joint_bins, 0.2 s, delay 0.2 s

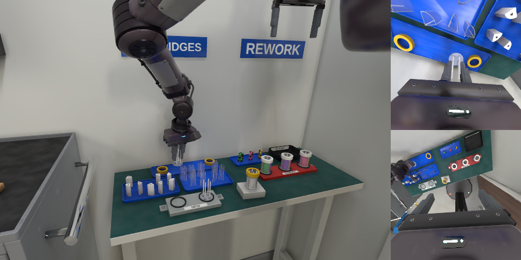R joints 153 -5 -137 100 -26 54 -160, 444 30 496, 0 0 -100, 0 -100 0, 110. L joints 47 48 -77 66 -49 -24 125, 524 373 61, 19 10 -98, -48 88 0, 18. Torso joints 924. Base. Camera -216 367 439, 94 -8 -34, -8 -100 2

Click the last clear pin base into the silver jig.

128 128 128 128 128 128 128 255 121 154 125 167 131 125 131 29 128 128 128 128
